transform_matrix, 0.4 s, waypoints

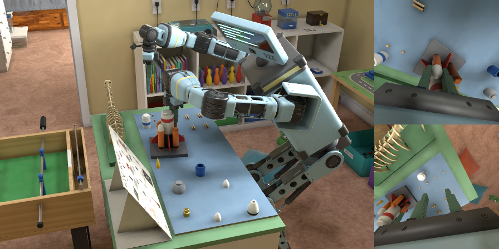R 659 -225 270, 0 0 -100, -18 -98 0, 42. L 559 31 149, 0 1 -100, -38 93 1, 25. Base. Camera 642 1802 1096, -7 -87 -48, -100 8 0
right matrix: 0.983 -0.184 -0.002 0.659 -0.184 -0.983 0.000 -0.225 -0.002 0.000 -1.000 0.270; gripper: 0.042
left matrix: -0.925 -0.379 -0.005 0.559 -0.379 0.925 0.010 0.031 0.001 0.011 -1.000 0.149; gripper: 0.025
base: 0.000 0.000 0.000

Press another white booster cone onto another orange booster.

left matrix: -0.925 -0.379 -0.004 0.559 -0.379 0.925 0.009 0.031 0.000 0.010 -1.000 0.137; gripper: 0.000
